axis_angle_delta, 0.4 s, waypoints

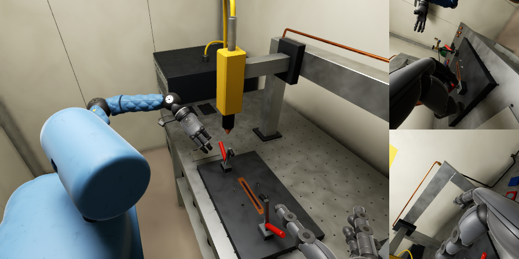R 474 -185 320, 38 92 -6, 92 -38 -12, 96, tips 17 -13 122, 29 106 123, 6 107 125, -18 107 121. L 474 325 71, 49 -23 -84, 1 96 -27, 39, tips 17 -18 124, 26 -74 124, 6 -74 124, -13 -40 66. Camera 233 -327 645, 24 78 -58, 94 -33 -5

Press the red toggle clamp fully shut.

right position: 0.0 0.0 0.0; rotation: 0.19 -0.83 -0.53 0.1
left position: 1.4 -2.8 1.2; rotation: -0.43 -0.89 0.16 17.9; gripper: 4.0; thumb: 0.0 0.1 0.0; index: 0.0 -0.1 0.1; middle: 0.0 0.0 0.1; ring: 0.0 -0.1 0.0
